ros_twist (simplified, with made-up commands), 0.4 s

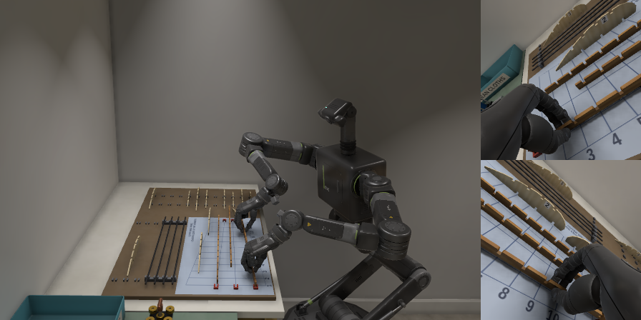R 496 3 40, 10 -3 -99, 96 -25 10, 1, tips 15 38 124, 24 54 125, 6 54 125, -10 43 56, -22 41 51. L 566 282 40, 10 -2 -99, -96 24 -10, 1, tips 15 -38 124, 24 -54 126, 6 -54 125, -10 -42 56, -22 -42 51. Base. Camera 1047 1429 820, -33 -89 -31, -94 33 4

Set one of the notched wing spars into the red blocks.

right_twist: {linear: {x: -0.001, y: -0.001, z: -0.019}, angular: {x: 0.00, y: 0.00, z: 0.00}}
right_gripper: {position: 0.000}
right_thumb: {thumb_x: 0.000, thumb_y: 0.000, thumb_z: 0.000}
right_index: {index_x: 0.000, index_y: 0.000, index_z: 0.000}
right_middle: {middle_x: 0.000, middle_y: 0.000, middle_z: 0.000}
right_ring: {ring_x: 0.000, ring_y: 0.000, ring_z: 0.000}
right_little: {little_x: 0.000, little_y: 0.000, little_z: 0.000}
left_twist: {linear: {x: 0.000, y: -0.001, z: -0.017}, angular: {x: 0.00, y: 0.00, z: 0.00}}
left_gripper: {position: 0.000}
left_thumb: {thumb_x: 0.000, thumb_y: 0.000, thumb_z: 0.000}
left_index: {index_x: 0.000, index_y: 0.000, index_z: 0.000}
left_middle: {middle_x: 0.000, middle_y: 0.000, middle_z: 0.000}
left_ring: {ring_x: 0.000, ring_y: 0.000, ring_z: 0.000}
left_little: {little_x: 0.000, little_y: 0.000, little_z: 0.000}
cmd_vel: {linear: {x: 0.000, y: 0.000}, angular: {z: 0.000}}
